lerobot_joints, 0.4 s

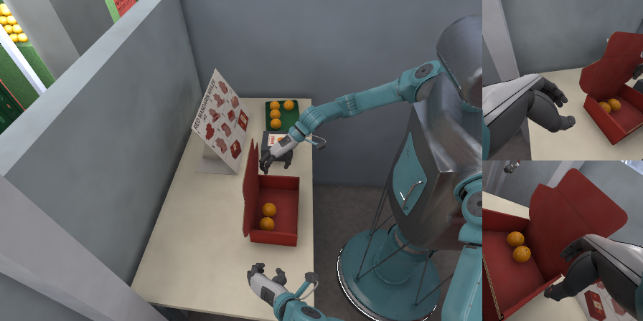R joints 52 26 -48 109 30 -70 28, 554 -59 143, 19 12 -97, 85 48 22, 71, tips 15 4 124, 22 89 126, 4 90 125. L joints 36 58 -19 87 101 -58 9, 543 326 164, -6 -71 -70, -100 9 0, 31, tips 15 -24 124, 21 -70 125, 5 -70 125. Torso joints 278. Base. Camera 497 624 952, 17 -65 -74, -98 -15 -10
{"right_j1.pos": 52.5, "right_j2.pos": 26.3, "right_j3.pos": -48.1, "right_j4.pos": 109.0, "right_j5.pos": 30.4, "right_j6.pos": -70.5, "right_j7.pos": 28.2, "right_grip.pos": 74, "right_thumb_x.pos": 15.0, "right_thumb_y.pos": 3.5, "right_thumb_z.pos": 124.5, "right_index_x.pos": 21.7, "right_index_y.pos": 89.4, "right_index_z.pos": 125.6, "right_middle_x.pos": 4.3, "right_middle_y.pos": 89.5, "right_middle_z.pos": 125.1, "left_j1.pos": 35.9, "left_j2.pos": 58.5, "left_j3.pos": -19.3, "left_j4.pos": 86.7, "left_j5.pos": 101.2, "left_j6.pos": -58.2, "left_j7.pos": 9.2, "left_grip.pos": 32, "left_thumb_x.pos": 14.9, "left_thumb_y.pos": -23.8, "left_thumb_z.pos": 123.9, "left_index_x.pos": 20.5, "left_index_y.pos": -69.8, "left_index_z.pos": 124.9, "left_middle_x.pos": 4.7, "left_middle_y.pos": -70.1, "left_middle_z.pos": 125.2, "t1.pos": 278.1, "forward.pos": 0.0, "left.pos": 0.0, "turn_left.pos": 0.0}

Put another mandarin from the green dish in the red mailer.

{"right_j1.pos": 47.3, "right_j2.pos": 40.0, "right_j3.pos": -40.8, "right_j4.pos": 117.8, "right_j5.pos": 30.4, "right_j6.pos": -78.9, "right_j7.pos": 38.9, "right_grip.pos": 74, "right_thumb_x.pos": 15.1, "right_thumb_y.pos": 2.8, "right_thumb_z.pos": 124.4, "right_index_x.pos": 21.6, "right_index_y.pos": 89.5, "right_index_z.pos": 125.6, "right_middle_x.pos": 4.3, "right_middle_y.pos": 89.3, "right_middle_z.pos": 125.1, "left_j1.pos": 36.0, "left_j2.pos": 58.5, "left_j3.pos": -19.3, "left_j4.pos": 86.8, "left_j5.pos": 101.1, "left_j6.pos": -58.3, "left_j7.pos": 9.3, "left_grip.pos": 32, "left_thumb_x.pos": 15.1, "left_thumb_y.pos": -23.6, "left_thumb_z.pos": 123.8, "left_index_x.pos": 20.5, "left_index_y.pos": -69.8, "left_index_z.pos": 124.9, "left_middle_x.pos": 4.7, "left_middle_y.pos": -70.1, "left_middle_z.pos": 125.2, "t1.pos": 277.4, "forward.pos": 0.0, "left.pos": 0.2, "turn_left.pos": 0.0}
